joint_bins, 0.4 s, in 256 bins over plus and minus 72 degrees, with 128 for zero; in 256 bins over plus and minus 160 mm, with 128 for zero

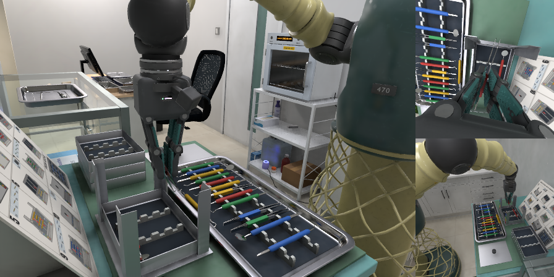R joints 123 24 42 87 -55 -63 -28, 856 -140 164, 0 0 -100, 94 -35 0, 9. Torso joints 660. Camera 1110 223 375, -66 -67 -35, -72 69 3

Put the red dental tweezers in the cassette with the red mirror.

116 129 128 120 123 132 112 14 129
